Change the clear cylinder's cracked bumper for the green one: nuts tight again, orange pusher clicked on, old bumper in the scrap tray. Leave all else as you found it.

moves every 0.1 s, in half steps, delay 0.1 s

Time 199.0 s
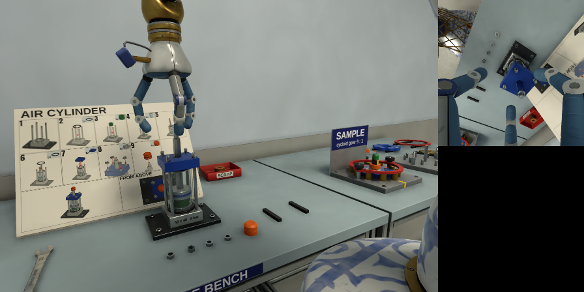C511 R476512368499600501455499589076t500452647i539523646m461522646e537432318

R498530406498494499500t500509493i489494488m511494488
R497558427498492499500t500512489i490494492m510494492
R498580450498492499500t500512488i491494496m510495496
R500594476498494499500t500511492i492495499m509495499
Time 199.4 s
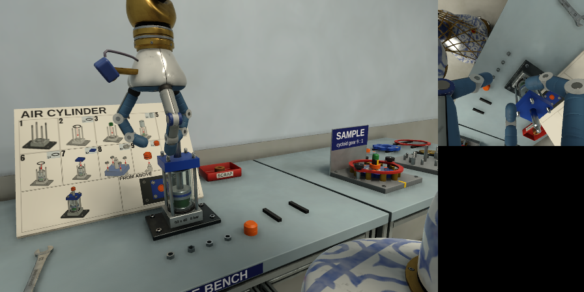C511 R476521350500600501450499587048t500464639i526515633m474515633e542429311

R500600493500494500500m505497500e458516507
R500602500500494500500t500505499i495498500m504497500
R499600502500494500500t500505499
R500590503t500506499
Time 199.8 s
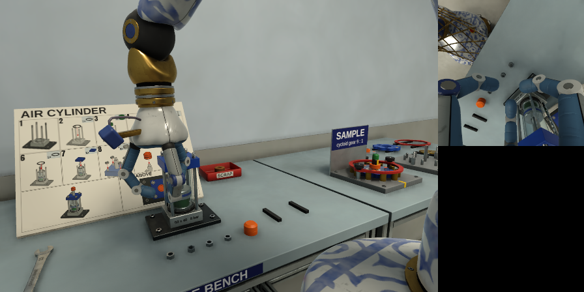C511 R476542348501600500447500585031t500473633i519511633m481511633e534432313

R502578501500496503500t500503499i498499499m502499499
R500556500500496503500t500504498i494496496m506497496
R500536500t500503501i500499500m501500500
R500520500t500502499i497498498m503499498
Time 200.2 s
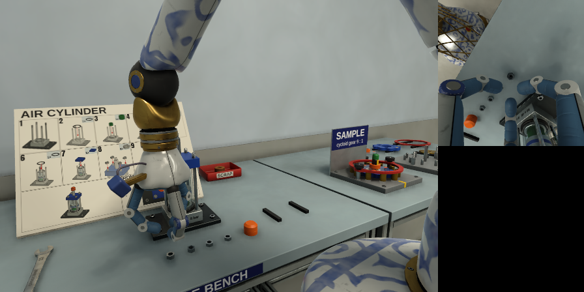C511 R475557348500600500444500583021t500478631i515509631m485508631e525437317

R503514500t500501501i503502502m497502502
R500510500
R500510500
hold
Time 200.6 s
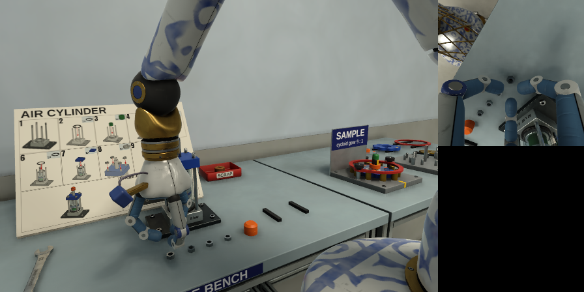C511 R476560348500600500444500583023t500480632i516510632m483510632e524439318

hold
hold
R500512500500494500500
R502524501500490500500
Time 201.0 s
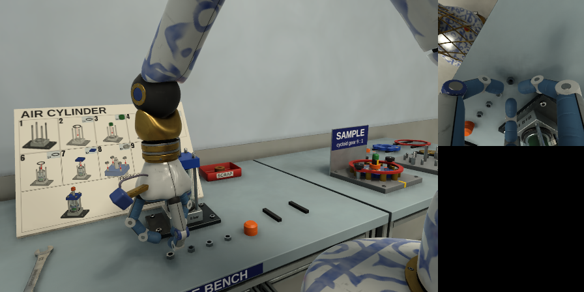C511 R476561348500600500444500583024t500480633i517510633m483510633e523439318

R502532501500490500500
R502532501500492500500
R502530501
R502524501500498500500
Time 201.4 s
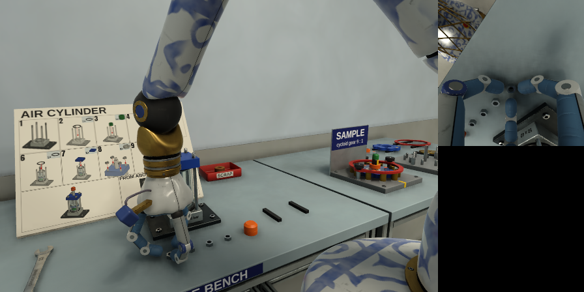C511 R476568348500600500439500579024t500480633i517510633m483510633e519442321

R500512500
R500506500
hold
hold
Rt500505501i496498501m504498501
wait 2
